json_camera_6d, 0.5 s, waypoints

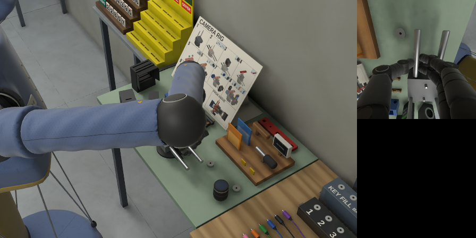R 43 101 1703, -3 68 74, -85 37 -37, 8, tips 0 -16 176, 15 15 178, -15 15 178. Base. Camera 1342, -1 -71 -70
{"arm": {"position": [0.043, 0.101, 1.703], "rotation": [0.520, 0.639, -0.567, -0.854, 0.368, -0.368], "gripper": 0.008, "thumb": [0.000, -0.016, 0.176], "index": [0.015, 0.015, 0.178], "middle": [-0.015, 0.015, 0.178]}, "base": [0.000, 0.000, 0.000]}

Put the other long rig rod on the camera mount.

{"arm": {"position": [0.042, 0.099, 1.704], "rotation": [0.522, 0.641, -0.563, -0.853, 0.370, -0.369], "gripper": 0.022, "thumb": [0.000, -0.024, 0.176], "index": [0.015, 0.022, 0.178], "middle": [-0.015, 0.022, 0.178]}, "base": [0.000, 0.000, 0.000]}
